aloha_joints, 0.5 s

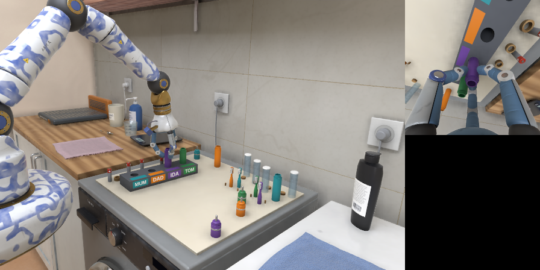R joints -26 40 -24 96 22 40 -88, 586 72 94, 14 0 -99, 18 98 2, 19, tips 0 -17 147, 15 9 147, -15 9 146. Torso joints 585. Base. Camera -28 -754 441, 66 70 -26, 73 -68 3
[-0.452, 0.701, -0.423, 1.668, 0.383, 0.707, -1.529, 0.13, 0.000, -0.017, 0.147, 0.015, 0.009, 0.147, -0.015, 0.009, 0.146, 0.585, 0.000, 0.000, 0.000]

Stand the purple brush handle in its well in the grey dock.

[-0.443, 0.722, -0.409, 1.676, 0.391, 0.676, -1.536, 0.03, 0.000, -0.007, 0.142, 0.002, 0.000, 0.139, -0.003, 0.001, 0.140, 0.585, 0.000, 0.000, 0.000]
